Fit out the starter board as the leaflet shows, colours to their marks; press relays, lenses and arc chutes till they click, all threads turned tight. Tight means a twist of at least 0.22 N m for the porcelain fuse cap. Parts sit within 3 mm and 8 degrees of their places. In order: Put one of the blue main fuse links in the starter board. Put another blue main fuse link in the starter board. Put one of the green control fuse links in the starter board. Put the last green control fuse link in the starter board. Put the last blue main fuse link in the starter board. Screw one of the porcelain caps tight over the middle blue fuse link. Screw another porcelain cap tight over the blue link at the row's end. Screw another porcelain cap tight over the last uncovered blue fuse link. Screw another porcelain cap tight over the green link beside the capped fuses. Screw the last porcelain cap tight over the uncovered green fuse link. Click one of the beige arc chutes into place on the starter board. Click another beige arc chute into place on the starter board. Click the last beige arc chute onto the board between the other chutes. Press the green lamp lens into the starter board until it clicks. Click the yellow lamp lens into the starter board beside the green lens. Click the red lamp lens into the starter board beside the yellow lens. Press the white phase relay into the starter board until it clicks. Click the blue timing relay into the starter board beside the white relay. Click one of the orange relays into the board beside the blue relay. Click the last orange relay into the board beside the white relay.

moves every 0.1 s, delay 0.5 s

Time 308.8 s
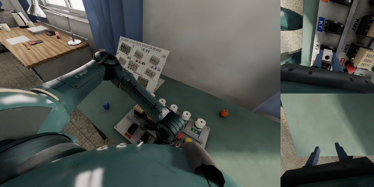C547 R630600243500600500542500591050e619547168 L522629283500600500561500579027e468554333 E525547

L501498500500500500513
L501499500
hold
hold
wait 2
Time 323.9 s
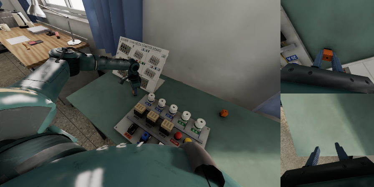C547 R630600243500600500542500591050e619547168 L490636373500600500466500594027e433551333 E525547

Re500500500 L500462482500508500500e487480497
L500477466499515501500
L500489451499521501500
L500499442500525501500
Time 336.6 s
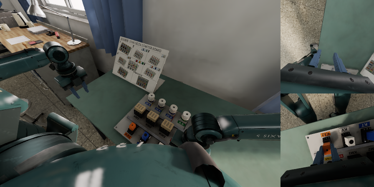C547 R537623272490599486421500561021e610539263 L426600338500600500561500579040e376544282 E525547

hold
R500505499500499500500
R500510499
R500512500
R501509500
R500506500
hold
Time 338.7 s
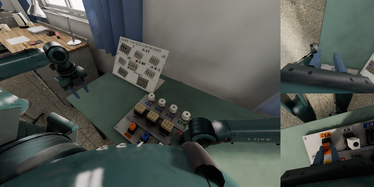C547 R537628272490598486420500560021e609543264 L426600339500600500561500579040e376544282 E525547

hold
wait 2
R500499500500500500513
hold
hold
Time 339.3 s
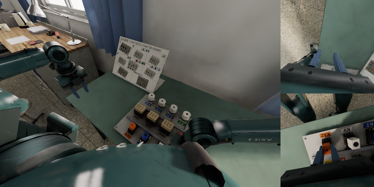C547 R537628272490598486420500560021e609543263 L426600339500600500561500579040e376544282 E525547

hold
hold
hold
R500491500
R500478500
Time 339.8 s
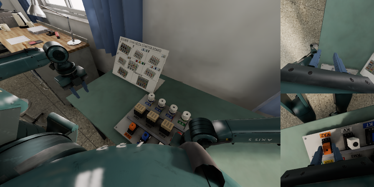C547 R537628272489598486420500560034e609543263 L426600339500600500561500579040e376544282 E525547

R500462500e504473495
R500451500e503466493
R501445499
R505449497500501500540
R518461493500503500540
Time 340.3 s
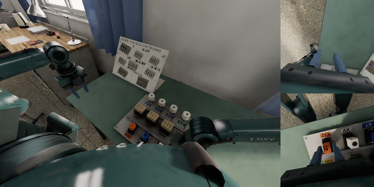C547 R537625271490599486420500560034e610542263 L426600338500600500561500579040e376544282 E525547

R533476490501505499540
R548489486502507498540
R558497483502509498540e534505428
R563500481502510498540e529510418
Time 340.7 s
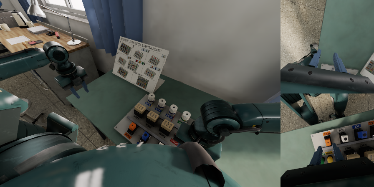C547 R537605271490599487420500560034e612529260 L426600339500600500561500579040e376544282 E525547

R564500481502510498540e519515415
R563501481502510497500e509520418
R563501480502510497500
R563501480502509497500
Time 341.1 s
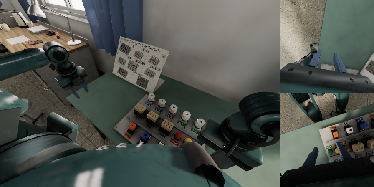C547 R553596267491599490426500567065e622524243 L426600338500600500561500579040e376544282 E525547

R564501480501510496500
R565501481501510496500
R564501481501510496500
R560501482501509496500
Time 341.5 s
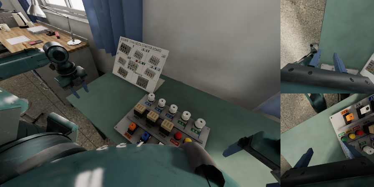C547 R579596259492600495436499577101e630530208 L426600339500600500561500579040e376544282 E525547

R555501483501508496500e487513478
R545502487501507497500e491510486
R536505490501506498500e494506492
R522509494e496503494
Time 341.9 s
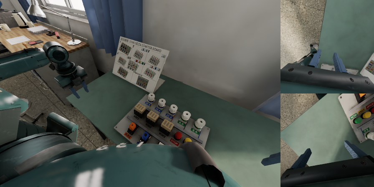C547 R605596250495600498447499585110e625541180 L426600339500600500561500579040e376544282 E525547

R511511496
R504507499
R501503500499501499500
hold
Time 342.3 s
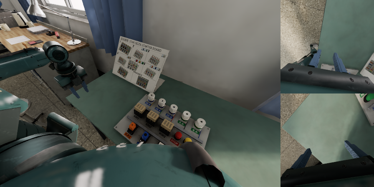C547 R626596244499600500457499590110e620546169 L426600339500600500561500579040e376544282 E525547

hold
hold
hold
hold
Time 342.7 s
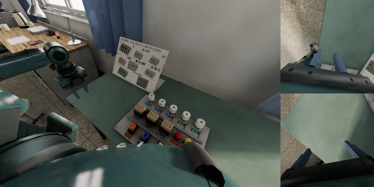C547 R630600243499600500459499591110e618548168 L426600339500600500561500579040e376544282 E525547

hold
hold
hold
hold
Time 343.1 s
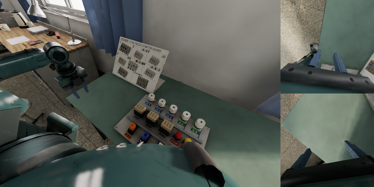C547 R630600243500600500459500591110e619547168 L426600339500600500561500579040e376544282 E525547

hold
hold
hold
hold
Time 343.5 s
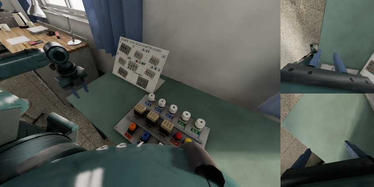C547 R630600243500600500459500591110e619547168 L426600339500600500561500579040e376544282 E525547

done
